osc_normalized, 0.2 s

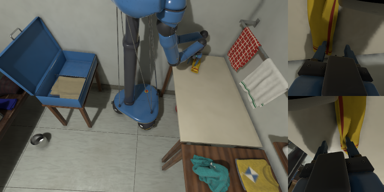R 459 100 329, 0 0 -100, 95 -31 0, 60. L 503 228 329, 0 0 -100, -95 32 0, 60. Base. Camera -56 -966 1215, 6 58 -81, 99 3 10

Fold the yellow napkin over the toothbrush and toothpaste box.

[-0.035, 0.013, -0.001, 0.000, 0.000, 0.000, -0.29, -0.032, 0.009, -0.003, 0.000, 0.000, 0.000, -0.27, 0.000, 0.000, 0.000]
